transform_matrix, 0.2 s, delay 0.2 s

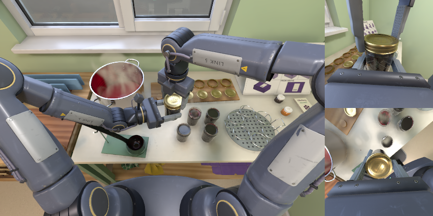R 402 -42 304, 0 -1 -100, -63 -78 0, 73. L 402 -48 254, 33 -93 -15, -94 -33 1, 63. Base. Head 0 54. Camera 46 0 756, 58 0 -82, 0 -100 0
right matrix: 0.777 -0.630 0.003 0.402 -0.630 -0.777 -0.008 -0.042 0.007 0.004 -1.000 0.304; gripper: 0.073
left matrix: 0.053 -0.944 0.326 0.402 -0.137 -0.331 -0.934 -0.048 0.989 0.005 -0.147 0.254; gripper: 0.063
base: 0.000 0.000 0.000
head: -0.001 0.951

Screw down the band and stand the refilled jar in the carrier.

right matrix: 0.756 -0.655 0.004 0.402 -0.655 -0.756 -0.003 -0.041 0.006 0.000 -1.000 0.304; gripper: 0.064
left matrix: 0.058 -0.932 0.358 0.403 -0.135 -0.362 -0.922 -0.048 0.989 0.006 -0.147 0.254; gripper: 0.097
head: 0.002 0.950
